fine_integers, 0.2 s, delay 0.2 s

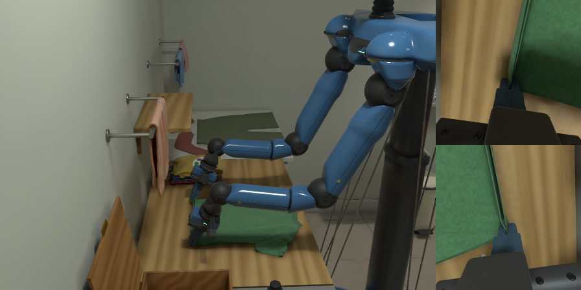R 644 -155 29, 44 17 -88, 90 -1 44, 3. L 646 147 29, 43 -18 -88, -90 0 -44, 3. Base. Camera 602 1425 901, -3 -92 -38, -100 4 -1
64428,-15484,2915,19989,20594,6505,253,64560,14731,2912,-19865,20772,-6505,254,0,0,0

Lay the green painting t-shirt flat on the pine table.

65180,-15368,2529,20561,20926,4993,1853,65260,14638,2515,-20405,21093,-4982,1854,16,-1,0
